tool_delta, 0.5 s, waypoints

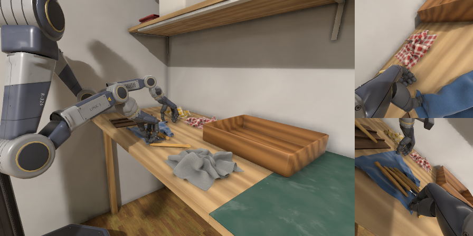R -119 291 729, 6 100 6, 74 -9 66, 0, tips 13 44 125, 20 51 126, 2 48 126, -12 47 122, -27 49 109. L -44 294 1010, -5 100 -2, -95 -6 -32, 42, tips 15 -18 124, 21 -75 125, 4 -75 125, -13 -76 121, -28 -78 109. Base. Camera 1070, 0 27 96, 100 -1 0

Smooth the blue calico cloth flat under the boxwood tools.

R500500500t506531485i500482492m503491495r500501500l500500500 L500504500499500500490t500494500i500505500m500507500r500507500l500507500 B500500500
